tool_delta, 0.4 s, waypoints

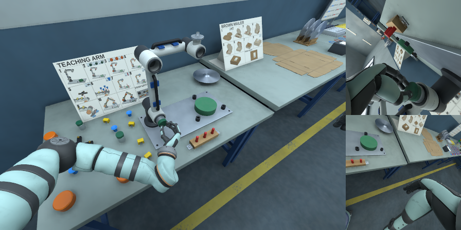R 347 226 164, -19 94 -28, 53 34 77, 81, tips 13 -10 103, 18 89 104, 3 90 105. L -32 447 364, -50 -1 87, -87 0 -50, 11, tips 13 -28 103, 18 -51 105, 3 -52 105. Base. Head 0 36. Camera 552, 0 72 69, 100 0 0

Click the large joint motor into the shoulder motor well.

R499499500500500500500t500500500i500500500 L500501522500500500489t501484494i499510496m500507498 B500500500
